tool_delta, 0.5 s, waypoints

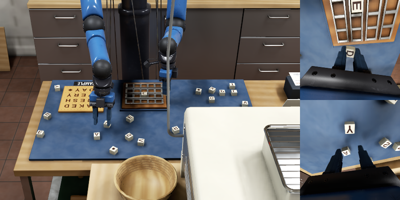R -189 1131 1419, -3 96 -26, 99 0 -10, 44. L 80 1121 1634, 1 100 0, 25 0 97, 23. Base. Camera 1203, 0 58 81, 100 -1 0

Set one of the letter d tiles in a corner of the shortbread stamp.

R465481513493494477500 L528472503501501470478 B500500500
